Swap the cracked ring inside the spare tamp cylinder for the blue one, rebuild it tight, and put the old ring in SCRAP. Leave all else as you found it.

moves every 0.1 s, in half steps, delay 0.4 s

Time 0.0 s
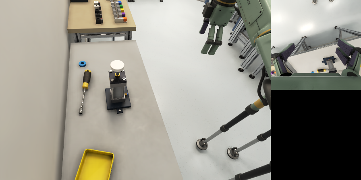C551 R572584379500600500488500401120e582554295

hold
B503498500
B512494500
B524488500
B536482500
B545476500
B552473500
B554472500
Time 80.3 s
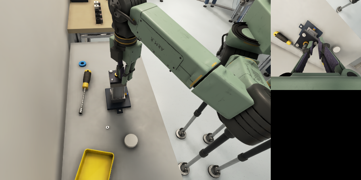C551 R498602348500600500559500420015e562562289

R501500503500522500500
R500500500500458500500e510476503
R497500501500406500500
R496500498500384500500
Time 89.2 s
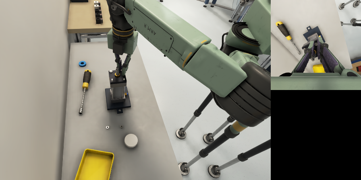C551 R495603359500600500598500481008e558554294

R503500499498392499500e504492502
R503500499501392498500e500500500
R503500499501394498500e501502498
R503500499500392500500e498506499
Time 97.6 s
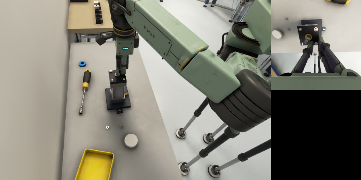C551 R496603359500600500505500600015e555560293

R499500497500618500500e499498502
R498500499500618500500e501502498
R498500499500610500492e504490502
R497500501500572500500e505484503
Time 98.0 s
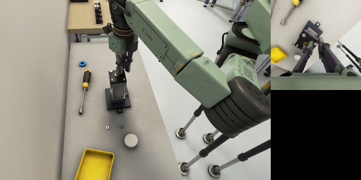C551 R496603359500600500574500568015e554562293

R497500501500522500500
R498500499500456500500
R501500498500406500500
R501500498500384500500
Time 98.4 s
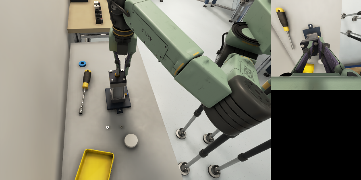C551 R496603359500600500599500489010e555561293

R502498496500380500497e512478504
R504498497498382499500e503498499
R503498499498380499500e500498500
R503498499500382500500e500502500
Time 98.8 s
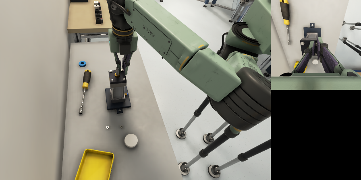C551 R495603359500600501590500543007e558554294

R503498499500380500500e504496500
R503498499501382498500e500500500
R502498501501396498509
R502498501500480500500e494508499
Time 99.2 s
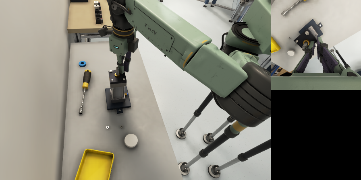C551 R496603359500600500533500594007e558554294

R501500503500568500500
R501502503500610500500
R500500500500616500500
R500500500500618500500e489522499
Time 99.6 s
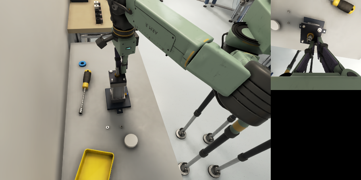C551 R496603359500600500465500594012e558554294

R498500499499618502500e496508500
R499500497499616502500e501494503
R500500500500618500500e497502501
R498500499500616500500e499498502
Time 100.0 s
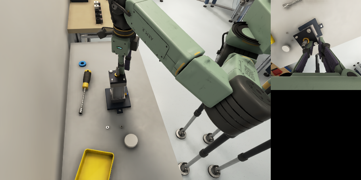C551 R496603359500600501538499592016e555561293

R498500499500610500491
R498500499499570502500
R497500501500520500500
R498500499500458500500e510476503
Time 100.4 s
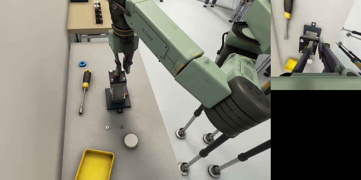C551 R496603359500600500596500529016e554562293

R500500500500408500500
R503500499500386500500
R503500499500384500500
R501500498500380500500e510480503
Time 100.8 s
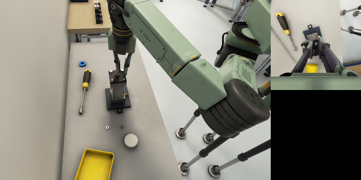C551 R495603359500600500600500502016e554562293

R501500498500378500500e504494500
R503500499500380500497e504500497
R503500499500380500500e501504498
R502500501501382498500e502496501
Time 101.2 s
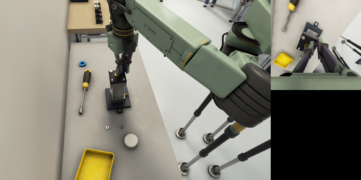C551 R496603359500600500563500578009e558554294

R502500501501400498507e496508498
R502500501500478500500e483536493
R499500502500568500500
R497500501500610500500
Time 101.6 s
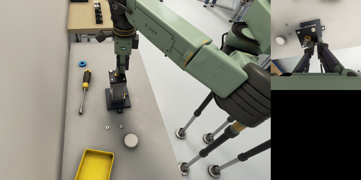C551 R496603359500600500490500599008e558554294

R500500500500618500500e491516500
R500500500499618502500e501502498
R501500498499620502500e504492500
R500500500500618500500e498504499
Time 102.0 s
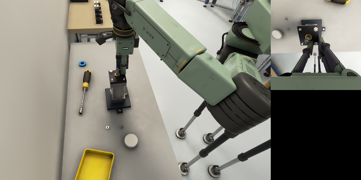C551 R496603359500600501506499600015e554562293

R500500500500618500500e500500500
R498500499500620500500e502496501
R498500499499608502492e502494501
R498500499500568500500
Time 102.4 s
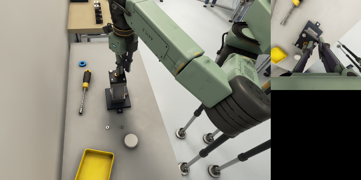C551 R496603359500600500580500559015e554562293

R498500499500528500500
hold
R500500500
R500500500500500500497
